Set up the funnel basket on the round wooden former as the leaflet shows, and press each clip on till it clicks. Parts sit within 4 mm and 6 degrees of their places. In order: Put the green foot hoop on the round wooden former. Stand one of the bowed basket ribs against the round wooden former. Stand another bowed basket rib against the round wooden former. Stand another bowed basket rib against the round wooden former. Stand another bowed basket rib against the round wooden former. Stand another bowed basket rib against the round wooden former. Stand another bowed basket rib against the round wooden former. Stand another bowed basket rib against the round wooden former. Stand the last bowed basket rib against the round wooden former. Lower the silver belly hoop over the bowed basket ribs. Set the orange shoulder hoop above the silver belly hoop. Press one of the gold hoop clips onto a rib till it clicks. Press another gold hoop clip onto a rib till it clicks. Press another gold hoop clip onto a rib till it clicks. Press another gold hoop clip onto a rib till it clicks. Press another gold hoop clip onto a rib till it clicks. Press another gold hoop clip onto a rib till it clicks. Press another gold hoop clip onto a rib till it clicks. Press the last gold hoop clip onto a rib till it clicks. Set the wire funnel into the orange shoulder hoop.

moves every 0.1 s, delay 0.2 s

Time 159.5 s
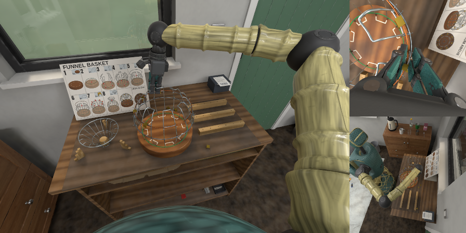C545 R477605398484599495473500596014e600548361 E491544

hold
R500501500
R500503500500500500510
R500502500500500500505
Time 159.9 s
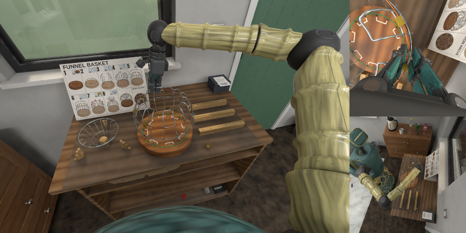C545 R477604398484599495473500596014e600547361 E491544

hold
hold
R500499499
R501492500
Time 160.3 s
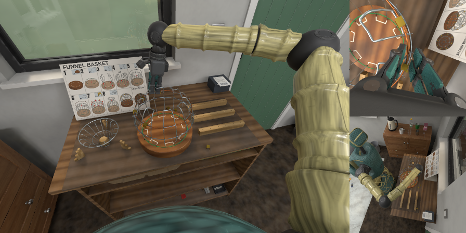C545 R477605399484599495473500596019e600547361 E491544

R502484503e500496499
R501479510e497495500
R501479517500499500503e493494501
R506486523500496498500e493498502
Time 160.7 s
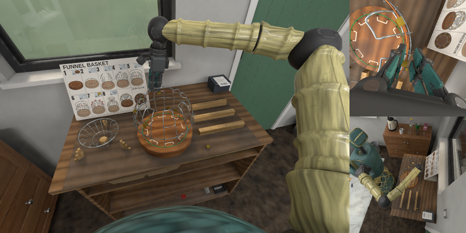C545 R478600400483599495473500596019e600546361 E491544

R512493528501493497500
R518500535502490497500
R522505538502487496500
R521516533503485495500e496509504
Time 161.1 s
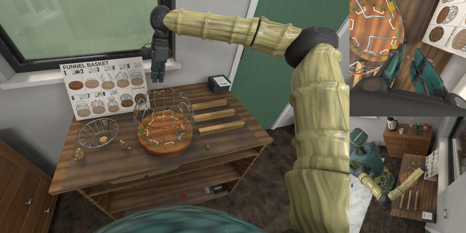C545 R481595411487599495466500594022e598545361 E491544

R517528524503485495500e498515505
R513541514504485495500e500518505
R510548506504485495500e502519504
R508553501504485495500e504520503
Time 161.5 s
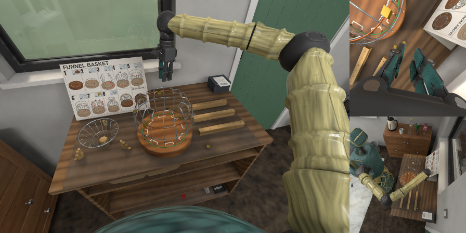C545 R490604423494600495446501584022e596549363 E491544

R507553500504486496500e504520503
R507549500504487497500e505519502
R506544500504488497500e503517502
R504533500503490498500e503514501
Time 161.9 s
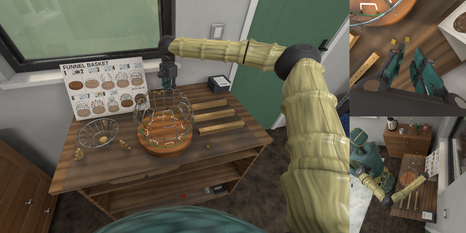C545 R493626424501600500429501571022e597558365 E491544

R502522499502494498500
R501509499501497499500
hold
R500499500
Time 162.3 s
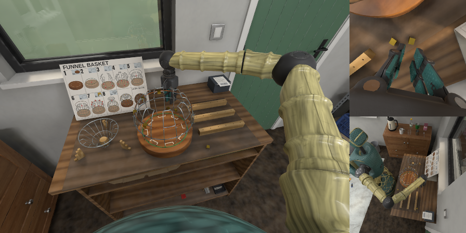C545 R495639424504600504421501561022e598564365 E491544

hold
R500501500
R498506499
R496512499500499501500
R496518500
